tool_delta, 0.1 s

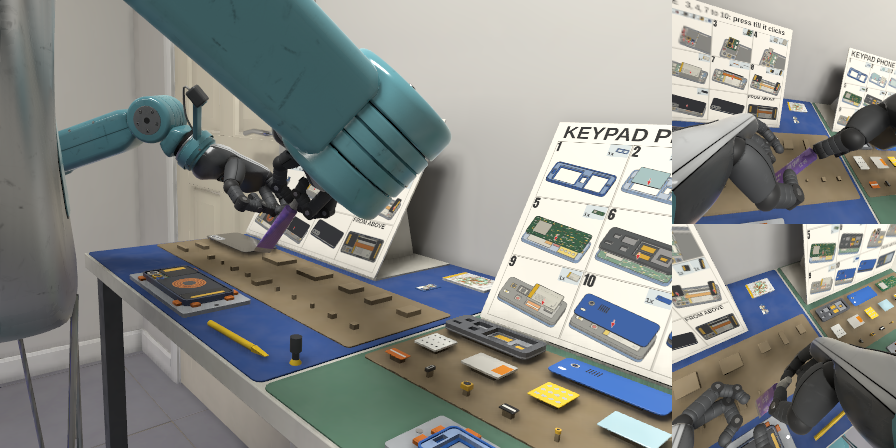R -55 121 722, -41 76 50, 79 57 -23, 1, tips 18 34 107, 19 56 108, 6 45 63. L -88 135 748, 49 61 -62, -65 -21 -73, 17, tips 17 -25 107, 17 -69 108, 7 -44 75. Base. Camera 252, 1 19 98, 100 -4 0

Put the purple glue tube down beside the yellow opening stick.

R500500500500500500499t501507497i502492495m500500500 L500496508489503508501t500500500i500499500m500500500 B500500500
